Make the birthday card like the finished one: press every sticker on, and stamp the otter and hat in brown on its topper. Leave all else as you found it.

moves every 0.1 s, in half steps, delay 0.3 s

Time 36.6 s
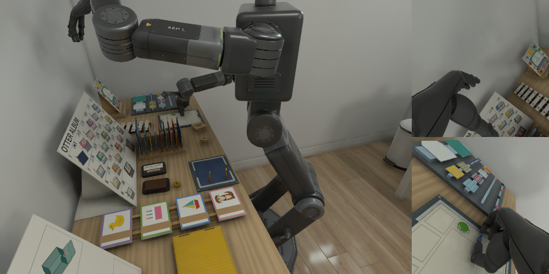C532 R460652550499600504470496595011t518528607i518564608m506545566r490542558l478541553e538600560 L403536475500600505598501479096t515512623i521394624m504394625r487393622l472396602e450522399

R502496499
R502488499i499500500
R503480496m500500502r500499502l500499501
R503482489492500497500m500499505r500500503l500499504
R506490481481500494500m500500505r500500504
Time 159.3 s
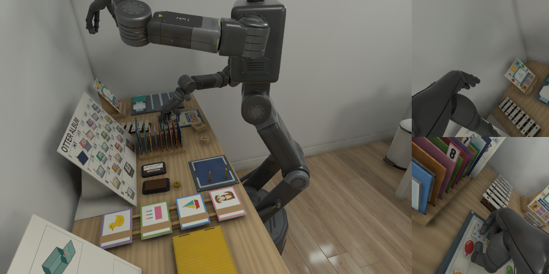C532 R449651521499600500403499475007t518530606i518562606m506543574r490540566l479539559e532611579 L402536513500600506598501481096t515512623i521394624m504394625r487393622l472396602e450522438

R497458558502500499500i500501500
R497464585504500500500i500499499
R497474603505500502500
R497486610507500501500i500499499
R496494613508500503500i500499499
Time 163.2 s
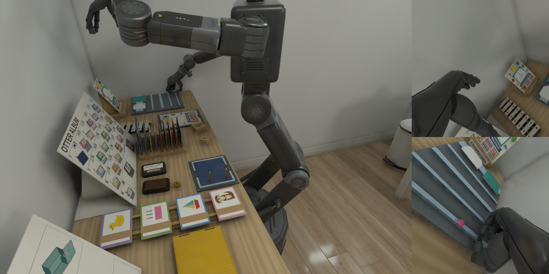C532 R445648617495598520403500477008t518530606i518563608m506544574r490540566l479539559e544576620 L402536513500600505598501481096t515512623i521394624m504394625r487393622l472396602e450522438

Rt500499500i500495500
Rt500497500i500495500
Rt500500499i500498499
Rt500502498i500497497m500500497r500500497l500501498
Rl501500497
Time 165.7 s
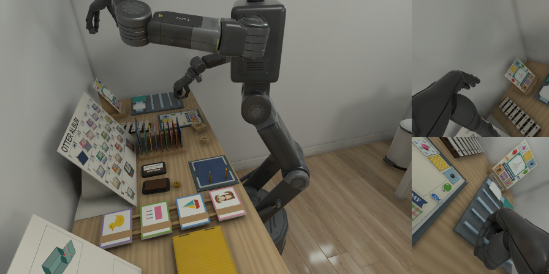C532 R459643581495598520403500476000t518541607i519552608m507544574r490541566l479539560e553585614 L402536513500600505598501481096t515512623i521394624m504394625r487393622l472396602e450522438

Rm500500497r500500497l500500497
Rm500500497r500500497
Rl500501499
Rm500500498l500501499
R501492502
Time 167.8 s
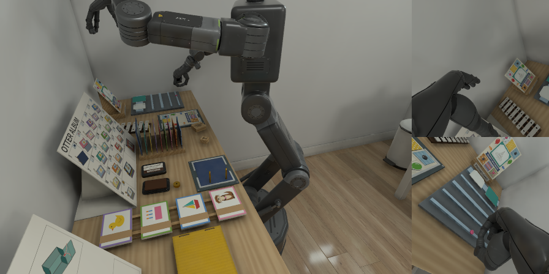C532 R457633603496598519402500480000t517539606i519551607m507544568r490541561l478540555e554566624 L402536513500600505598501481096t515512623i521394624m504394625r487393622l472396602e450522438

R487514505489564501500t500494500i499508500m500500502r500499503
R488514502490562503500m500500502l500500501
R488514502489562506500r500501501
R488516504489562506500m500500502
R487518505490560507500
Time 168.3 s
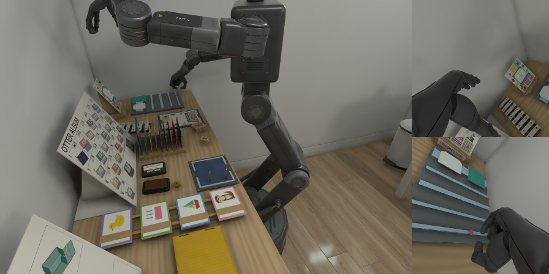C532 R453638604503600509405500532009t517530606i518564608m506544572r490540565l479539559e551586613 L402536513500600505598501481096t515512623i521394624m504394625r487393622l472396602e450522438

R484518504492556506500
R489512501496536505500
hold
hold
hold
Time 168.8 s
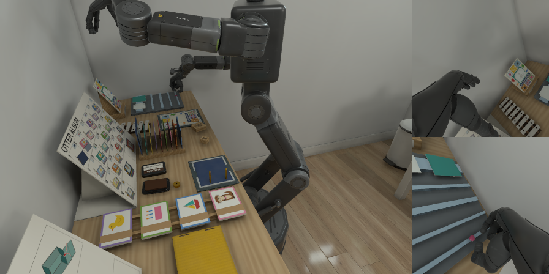C532 R449643605500600500431500572009t517530606i518564608m506544574r490540566l479539559e545599601 L402536513500600505598501481096t515512623i521394624m504394625r487393622l472396602e450522438

hold
hold
R496510493
R494522489
R497524490
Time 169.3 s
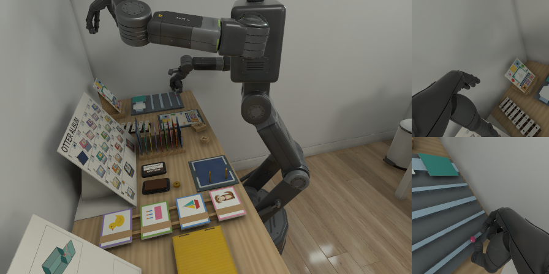C532 R449643605500600500431500573009t517530606i518564608m506544574r490540566l479539559e545599601 L402536513500600505598501481096t515512623i521394624m504394625r487393622l472396602e450522438

R500516496
R502510499
hold
hold
Rt500501500
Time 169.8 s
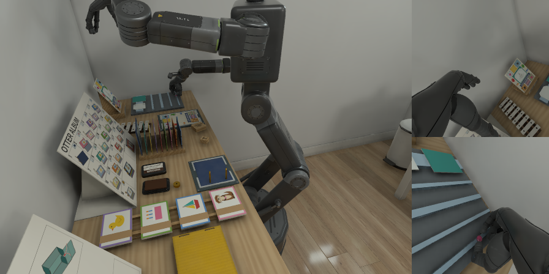C532 R448648604500600500431500572009t517530606i518564608m506544574r490540566l479539559e544601599 L402536513500600505598501481096t515512623i521394624m504394625r487393622l472396602e450522438

hold
hold
Rt500504500i500496500
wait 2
Rt500502500i500496500
hold
Rt500502500i500496500
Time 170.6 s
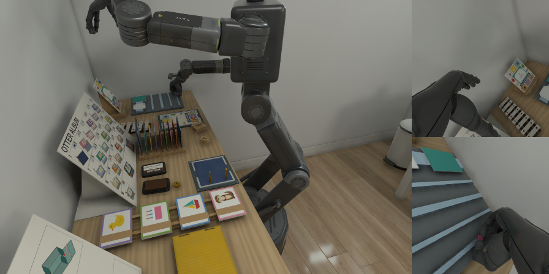C532 R448648604500600500431500572003t517534606i518561608m506544574r490540566l479539559e544601599 L402536513500600505598501481096t515512623i521394624m504394625r487393622l472396602e450522438

Rt500498500i500500499
Rt501500498i501498498m500500499r500500499l500500499
Rt501501498i501497498m500500497r500500497l500500497
R501498497t500502499i500496499l501500497
Rm500500497r500500497
Rt500501500i500498500m500500497r500500497l500501498
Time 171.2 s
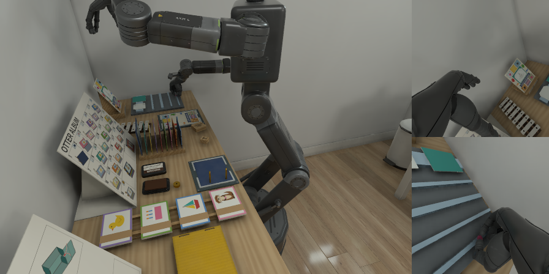C532 R448648604500600500431500572002t518534605i519558607m506544573r490540565l479539558e544601599 L402536513500600505598501481096t515512623i521394624m504394625r487393622l472396602e450522438

R503492496m500500497r500501498
R505480493t500502499
R512474476t500503499i500497499e505496506
R524474451
R537482424
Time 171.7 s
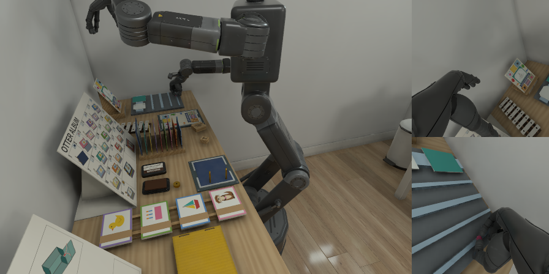C532 R449647603500600500431500572002t518534606i518557608m506544568r490541561l478540555e544601599 L402536513500600505598501481096t515512623i521394624m504394625r487393622l472396602e450522438

R547488403
R549494395
R550498393500498500500
R551500394e519524459
R553498394i501497498m500500499r500500499l500500499e515524456
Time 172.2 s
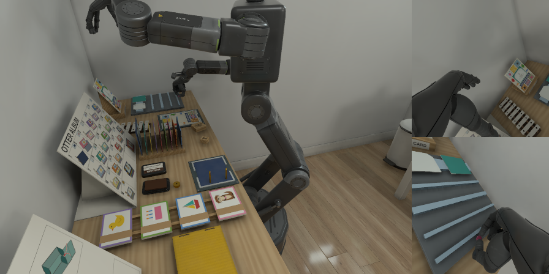C532 R458643585500600500431500572001t518534606i518557608m506544568r490541561l478540555e549604594 L402536513500600505598501481096t515512623i521394624m504394625r487393622l472396602e450522438

R552500396499498498500e514524452
R548502401e513524448
R540508416m500500501l501500500e514518452
R531514434e512514462
R520514460
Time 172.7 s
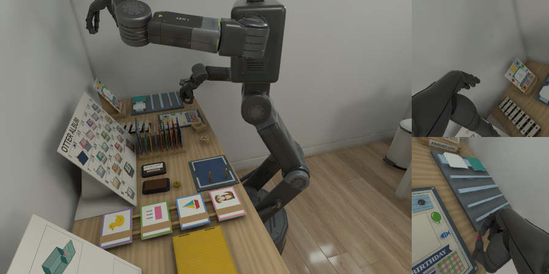C532 R470644559500600500430500572001t518534606i519557608m506544567r490541560l478540554e554611582 L402536513500600505598501481096t515512623i521394624m504394625r487393622l472396602e450522438

R509508482
hold
hold
hold
hold
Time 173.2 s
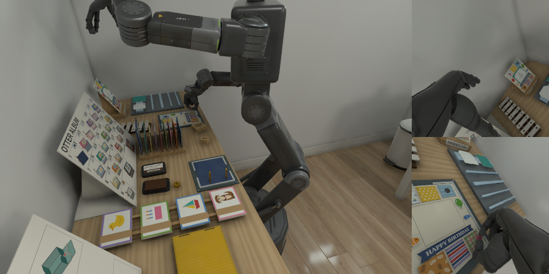C532 R474646549500600500430500571001t518534606i519557608m506544568r490541560l479540554e556613577 L402536513500600506598501481096t515512623i521394624m504394625r487393622l472396602e450522438

hold
R500498500
R501498502
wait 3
R500512500
R501524502500502500500
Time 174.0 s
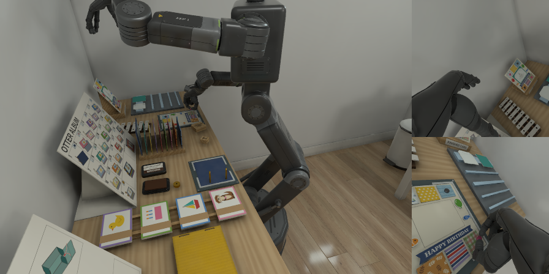C532 R474646550500600500430500571001t518534606i519557608m506544568r490541560l479540554e556612577 L402536513500600506598501481096t515512623i521394624m504394625r487393622l472396602e450522438

R501526502
R502518499
R501510497
R501506497
hold
hold
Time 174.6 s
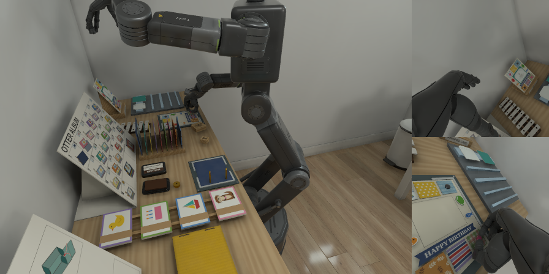C532 R474651550500600500431500572001t518534606i519557608m506544568r490541560l479540554e557612577 L402536513500600506598501481096t515512623i521394624m504394625r487393622l472396602e450522438

Rt500502499i500498499
Rt500501500i500499500
Rt500499500i500501500
Rt500498500
Rt500497500i500503500
Rt500497500i500503500
Ri499504500
Ri499504500
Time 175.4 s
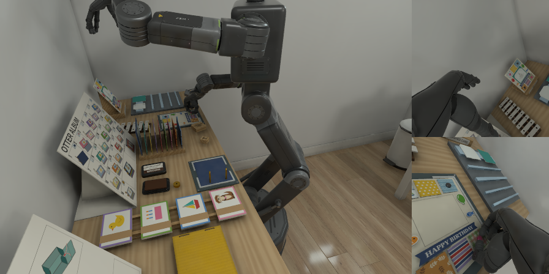C532 R474652550500600500431500572004t517532606i519558607m506544568r490541560l479540554e557613577 L402536513500600506598501481096t515512623i521394624m504394625r487393622l472396602e450522438

R500496500
R500486500i500502501
R503476496i500502501m500500501r500500501l500500501
R512480485i500501500m500500503r500500502l500499502
R522494473m500500504r500499504l500498503
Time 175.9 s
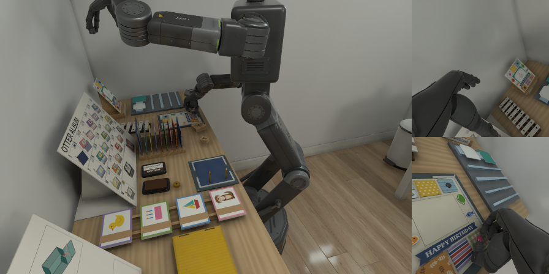C532 R474651550500600500431500572008t517530606i518563607m506544568r490541560l479540554e557613577 L402536513500600506598501481096t515512623i521394624m504394625r487393622l472396602e450522438

R519506476i500499500m500500504r500499504
R509512491r500500502l500500502
R502514499m500500502r500500502
R500514500l501500501
Rl501500501
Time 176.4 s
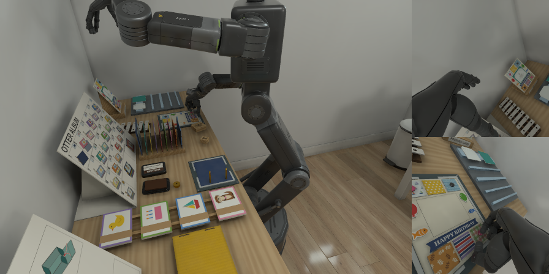C532 R477650546500600500431500572008t517530606i518563608m506544573r490540564l478538558e558613574 L402536513500600506598502481096t515512623i521394624m504394625r487393622l472396602e450522438

hold
Ri499502502
Ri499502503
Ri499503503
R508498498
R516482501i499503503e502496508
R537468506i499503503e518490518
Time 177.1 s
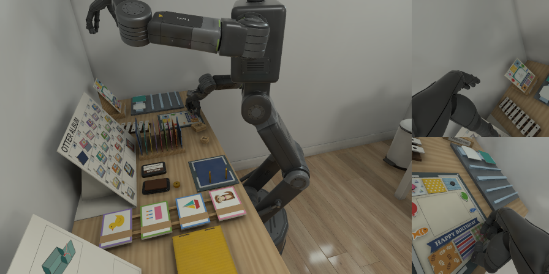C532 R477651547499600500431499572008t517530606i518562606m507544574r490540566l479539559e559613574 L402536513500600506598502481096t515512623i521394624m504394625r487393622l472396602e450522438

R564458510i499500500e546478528
R590468512i500499499e571466533
R603482516e584454540
R598492514i500499499l500500501e580450542
R578496511
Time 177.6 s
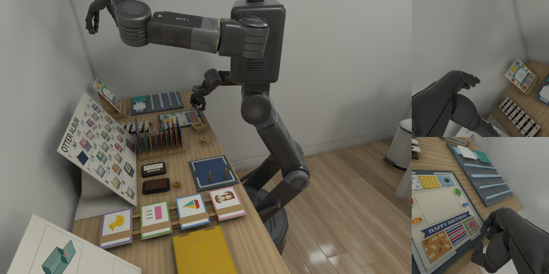C532 R488644548500600500431500572009t517530606i517565609m506544574r490540566l479539559e567609579 L402536513500600506598501481096t515512623i521394624m504394625r487393622l472396602e450522438

R548498506
R522500502
hold
hold
hold
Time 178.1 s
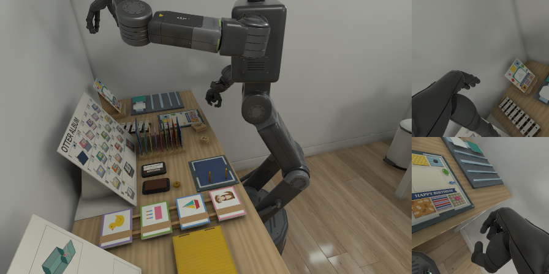C532 R505644551500600500431500572009t517530606i518564608m506544574r490540566l479539560e581600587 L402535513499600506598502481096t515512623i521394624m504394625r487393622l472396602e450522438

hold
hold
B497498502
B489494509
B477487519
B465479530
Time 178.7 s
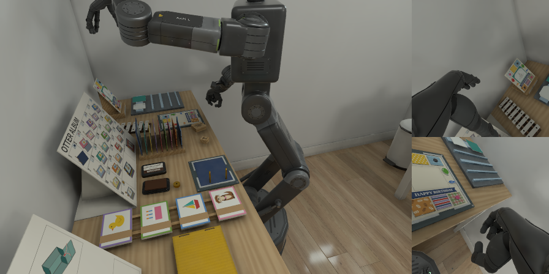C532 R505644551500600500431500572009t517530606i518564608m506544574r490540566l479539560e581600587 L402536513500600506598502481096t515512623i521394624m504394625r487393622l472396602e451522438

B456473537
B450469542
B447467545
B447467545
B451470542
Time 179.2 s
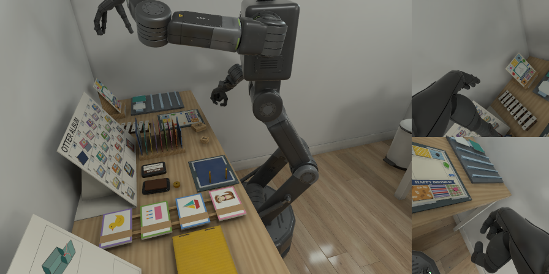C532 R517644555500600500424500565009t517530606i518564608m506544574r490540566l479539560e591599600 L418535507499600506600501490096t515512623i521394624m504394625r487393622l472396602e477522437

B457473537
B466479529
B476486520
B488493511
B494497506
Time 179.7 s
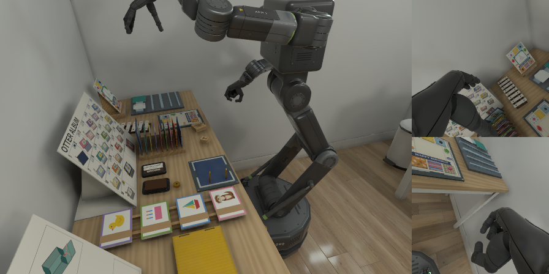C532 R536644564500600500415500553009t517530606i518564608m506544574r490540566l479539560e600600618 L446535503498600505600502505096t515512623i521394624m504394625r487393622l472396602e511522441

B488497510
B475494519
B461490528
B452487534
B445485540
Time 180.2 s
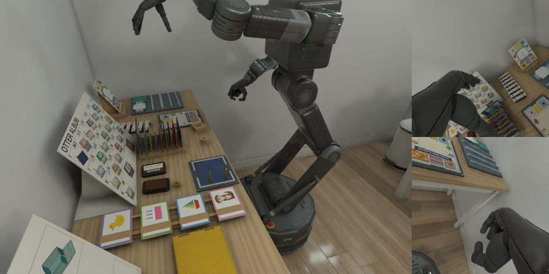C532 R538644565501600500413501549009t517530606i518564608m506544574r490540566l479539560e603600623 L450537499499600506599501510096t515512623i521394624m504394625r487393622l472396602e523522442

B442483543
B442483543
B446484541
B452487537
B459489531
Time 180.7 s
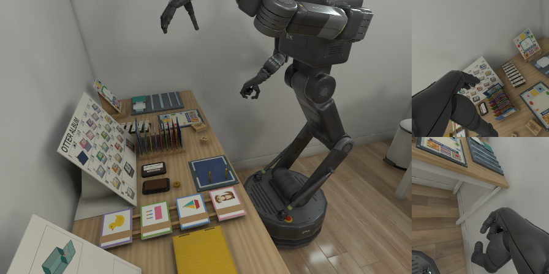C532 R560644571500600500407500536009t517530606i518564608m506544574r490540566l479539560e615600637 L483535494497600505597502523096t515512623i521394624m504394625r487393622l472396602e561522446

B469492523
B481495514
hold
hold
hold
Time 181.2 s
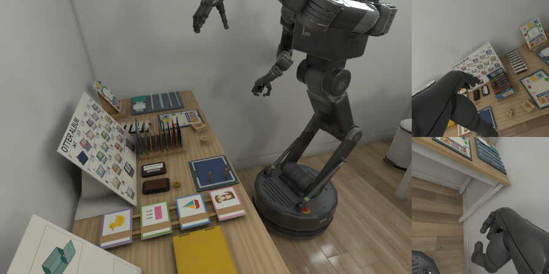C532 R575644578500600500403500525009t517530606i518564608m506544574r490540566l479539560e621600647 L507535492496600504594502535096t515512623i521394624m504394625r487393622l472396602e587522452

hold
hold
hold
hold
hold
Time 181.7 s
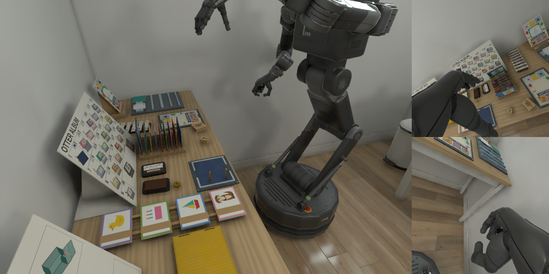C532 R574644577500600500403500525009t517530606i518564608m506544574r490540566l479539560e621600647 L506536491497600505594501535096t515512623i521394624m504394625r487393622l472396602e587522452

hold
hold
R501500497
R503506496501496497500
R506514490501492493500
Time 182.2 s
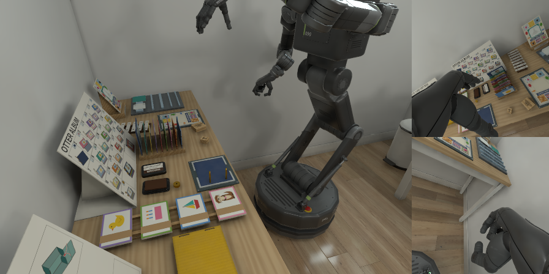C532 R575644578500600500403500525009t517530606i518564608m506544574r490540566l479539560e621600648 L507536491497600504594502535096t515512623i521394624m504394625r487393622l472396602e587522452

R509524486502486490500e500504496
R512534480502480486500e503506492
R517544476501474481500e502508490
R520552469501470477500e498510488
R523560466498468474500e497510486
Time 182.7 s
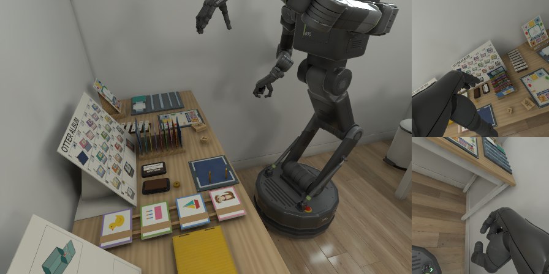C532 R576647576505600501402505518009t517530606i518564608m506544574r490540566l479539560e621600647 L507536491497600504594502535096t515512623i521394624m504394625r487393622l472396602e587522452

R526562464494464471500e497510486
R529566460491462469500e494512485
R529564456486462469500e495514482
R529562451480462470500e494514480
R525558449474464471500e493514479
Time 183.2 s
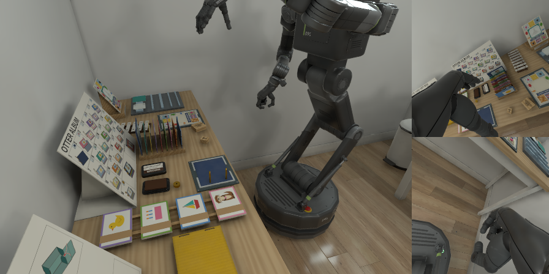C532 R582662568526596504404527490009t517530606i518564608m506544574r490540566l479539560e620603643 L507536491497600504594502535096t515512623i521394624m504394625r487393622l472396602e587522452

R519552445466468475500e492514477
R510546441462474479500e494514476
R498540440456480485500e493516474
R484534439454488490500e492516472
R466528443453498497500e491516471
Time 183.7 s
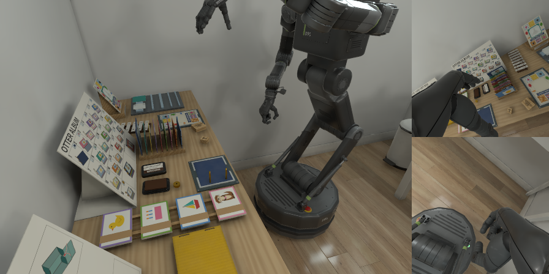C532 R589677555549587497421542455009t517530606i518564608m506544574r490540566l479539560e618607637 L507536491497600504594502535096t515512623i521394624m504394625r487393622l472396602e587522452

R446524449453508504500e491514471
R427524459456518511500e491514471
R414528473465526518500e491514469
R400532489473536521500e490514467
R394538508482542523500e491512469
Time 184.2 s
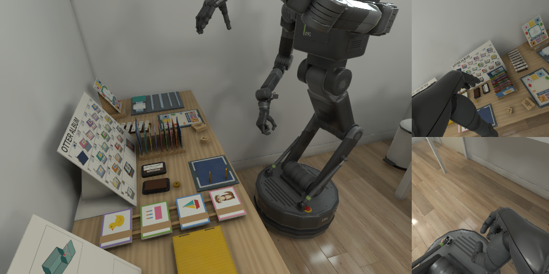C532 R582685540553578466425524438009t517530606i518564608m506544574r490540566l479539560e615611629 L507536491497600504594502535096t515512623i521394624m504394625r487393622l472396602e587522452

R390544528492548524500e490512467
R395554550503552523500
R407562569514554518500e492510468
R422568584522552511500e491510469
R441572594528550506500e489508470
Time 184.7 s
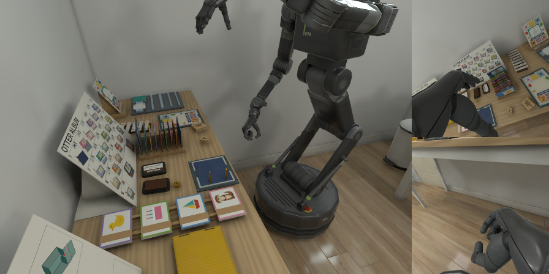C532 R554694540522577440407499464009t517530606i518564608m506544574r490540566l479539560e612614621 L507536491497600504594501535096t515512623i521394624m504394625r487393622l472396602e587522452

R462576601534546500500e490506472
R484574603537542494500e491506473
R505572601538538487500e492506475
R520564591534534482500e490504476
R531558581532530479500e491504478
